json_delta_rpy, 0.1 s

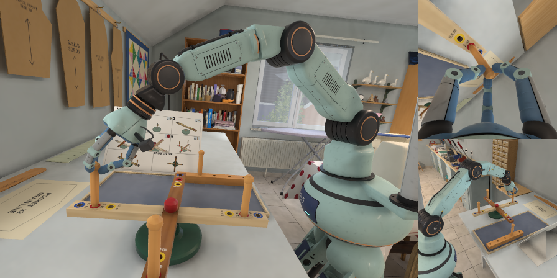R 692 321 1033, 53 21 -82, 75 34 57, 17, tips 0 -13 145, 16 9 146, -15 10 146. Base. Camera 422 728 1212, 6 -97 -22, -99 -8 8

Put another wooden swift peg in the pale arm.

{"arm": {"position": {"x": -0.4, "y": 0.1, "z": -1.7}, "grip": 0.01}}
